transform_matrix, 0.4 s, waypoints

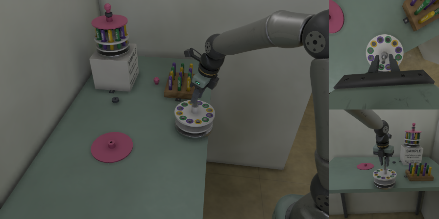R 405 -370 145, 24 -11 -96, -42 -91 0, 28. Base. Camera 378 486 767, 13 -77 -62, -99 -15 -2
matrix: 0.874 -0.422 0.241 0.405 -0.408 -0.907 -0.108 -0.370 0.264 -0.003 -0.964 0.145; gripper: 0.028
base: 0.000 0.000 0.000

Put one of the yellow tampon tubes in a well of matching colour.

matrix: 0.874 -0.422 0.241 0.388 -0.408 -0.907 -0.108 -0.374 0.264 -0.004 -0.965 0.230
